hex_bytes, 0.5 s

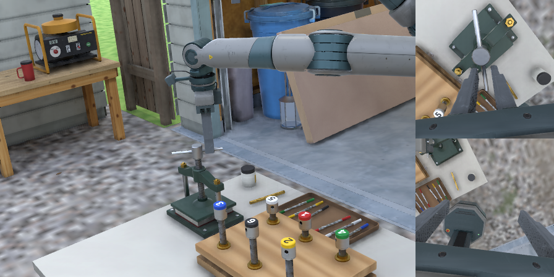R 56 225 1713, 0 100 0, -2 0 100, 128. L -52 584 1444, 0 100 0, -2 0 100, 24. Camera 1580, -4 36 93, 100 10 0

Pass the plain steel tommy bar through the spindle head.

8017FE8008008007FF0008037FA7268008007FF554
